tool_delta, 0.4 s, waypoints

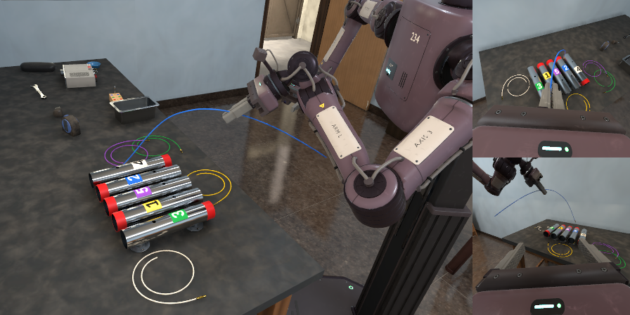R 203 510 1215, -52 7 -85, -85 -15 50, 110. L 23 396 818, -76 65 -5, -6 0 100, 2. Camera 1529, 6 53 85, 99 -11 0

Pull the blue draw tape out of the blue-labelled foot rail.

R500500500500500500500 L513370599521501482498
